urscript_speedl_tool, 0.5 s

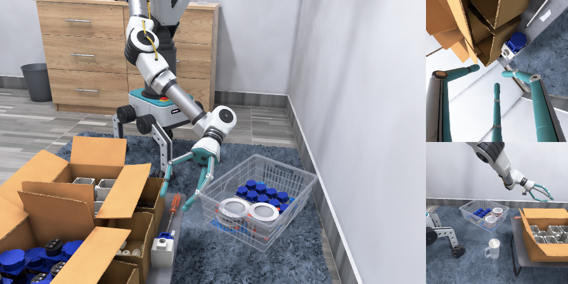R -54 500 696, -32 45 -83, 91 40 -14, 49, tips 0 -54 200, 17 10 200, -17 10 200. Base. Camera 915, 2 42 91, 100 -4 0

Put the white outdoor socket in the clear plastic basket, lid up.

speedl(in_tool([0.062, 0.034, 0.036, 0.00, 0.00, 0.00]), a=5)
rq_move(183)
set_thumb([0.000, 0.000, 0.000])
set_index([0.000, 0.000, 0.000])
set_middle([0.000, 0.000, 0.000])
set_base([0.000, 0.000, 0.000])
